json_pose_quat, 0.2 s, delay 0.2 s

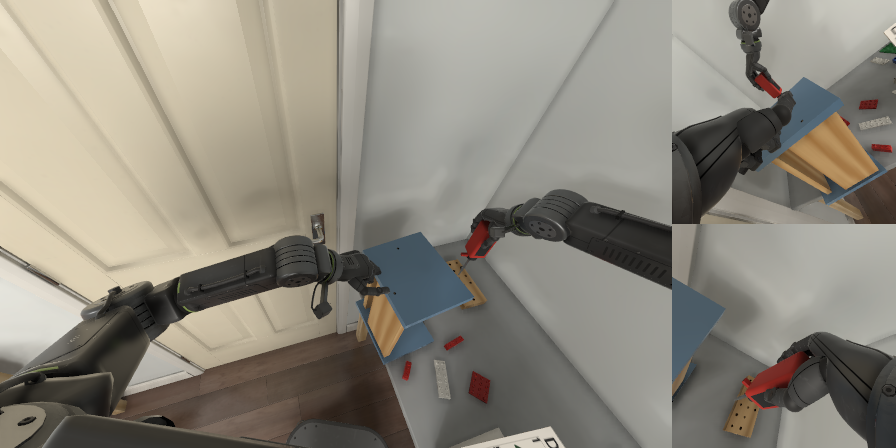R 572 -306 1125, 1 -4 -100, 98 17 0, 36, tips 15 17 105, 19 66 107, 5 64 107, -11 63 104, -23 56 92. L 410 -15 1108, 10 -18 -98, -49 85 -21, 0, tips 62 -73 57, 18 -35 54, 4 -52 63, -8 -31 49, -17 -31 46. Base. Camera 140 11 1598, 67 8 -73, 12 -99 0
{"right": {"position": [0.572, -0.306, 1.125], "rotation": [0.018, 0.643, 0.766, -0.012], "gripper": 0.036, "thumb": [0.015, 0.017, 0.105], "index": [0.019, 0.066, 0.107], "middle": [0.005, 0.064, 0.107], "ring": [-0.011, 0.063, 0.104], "little": [-0.023, 0.056, 0.092]}, "left": {"position": [0.410, -0.015, 1.108], "rotation": [0.023, -0.259, 0.960, -0.101], "gripper": 0.000, "thumb": [0.062, -0.073, 0.057], "index": [0.018, -0.035, 0.054], "middle": [0.004, -0.052, 0.063], "ring": [-0.008, -0.031, 0.049], "little": [-0.017, -0.031, 0.046]}, "base": [0.000, 0.000, 0.000]}

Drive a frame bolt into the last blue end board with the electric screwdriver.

{"right": {"position": [0.570, -0.307, 1.128], "rotation": [0.019, 0.643, 0.766, -0.011], "gripper": 0.021, "thumb": [0.014, 0.054, 0.088], "index": [0.019, 0.054, 0.106], "middle": [0.005, 0.048, 0.102], "ring": [-0.010, 0.049, 0.101], "little": [-0.023, 0.055, 0.092]}, "left": {"position": [0.407, -0.016, 1.109], "rotation": [0.024, -0.258, 0.960, -0.101], "middle": [0.004, -0.053, 0.062], "ring": [-0.009, -0.031, 0.049]}, "base": [0.039, 0.019, 0.051]}
